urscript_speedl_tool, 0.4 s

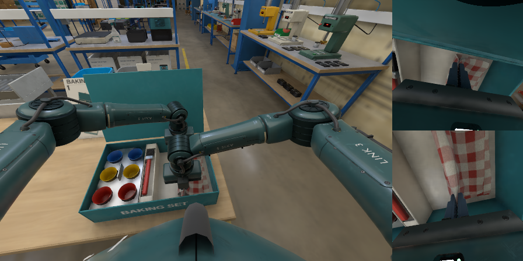R -43 494 245, -1 100 4, 99 1 12, 4. L -64 497 405, 1 100 3, 99 -1 14, 4. Base. Head 0 43. Camera 557, 0 68 73, 100 0 0

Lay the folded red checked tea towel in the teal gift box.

speedl(in_tool([-0.003, -0.018, 0.017, -0.01, 0.03, 0.00]), a=5) # right
rq_move(255) # right
speedl(in_tool([0.000, -0.018, 0.015, -0.01, 0.03, 0.00]), a=5) # left
rq_move(255) # left
set_base([0.000, 0.000, 0.000])
set_head([0.00, 0.00])
